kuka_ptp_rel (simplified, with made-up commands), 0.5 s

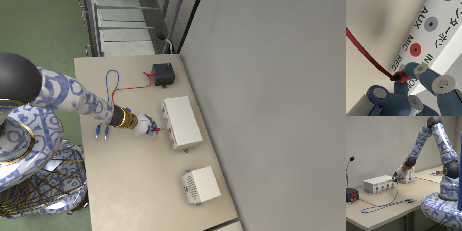R joints 33 29 20 127 -160 21 155, 576 -144 104, 68 -19 -71, 69 -19 70, 20, tips 0 28 102, 13 2 151, -12 2 152. Torso joints 518. Base. Camera 323 -380 903, 40 29 -87, 86 -44 25

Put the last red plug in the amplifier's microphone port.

PTP_REL {A1 7.01, A2 1.75, A3 6.89, A4 -0.89, A5 -0.82, A6 -0.99, A7 -5.62}
GRIP(4.9)
